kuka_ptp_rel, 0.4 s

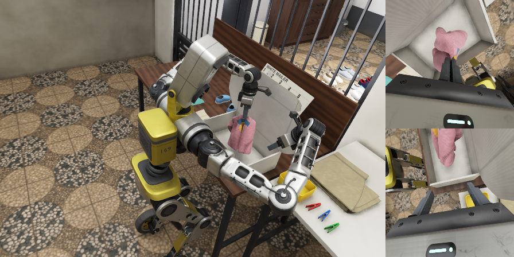R joints 90 75 -65 107 124 -95 -49, 374 -264 1052, 0 53 -85, 100 0 0, 80. L joints 122 12 -98 93 122 -83 29, 377 -32 1044, 1 -8 -100, -76 -65 5, 3. Torso joints 345. Base. Camera -413 -787 1824, 42 64 -64, 87 -49 8

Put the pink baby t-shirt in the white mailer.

R: PTP_REL {A1 1.90, A2 -1.57, A3 -2.59, A4 2.21, A5 1.73, A6 4.69, A7 2.82}
L: PTP_REL {A1 -0.49, A2 2.57, A3 1.84, A4 2.76, A5 -2.38, A6 -3.43, A7 -13.55}
L: GRIP(5.5)
